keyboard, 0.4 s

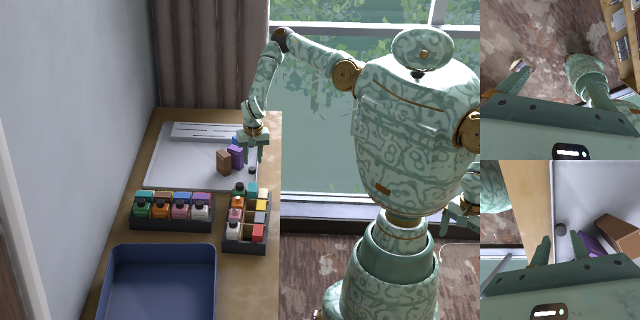R 44 1290 1859, 0 100 0, -99 0 -16, 38. L 590 1135 1247, 0 100 0, -66 0 76, 110. Base. Camera 1352, 0 57 82, 100 0 0

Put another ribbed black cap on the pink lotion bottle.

R> a1 f31
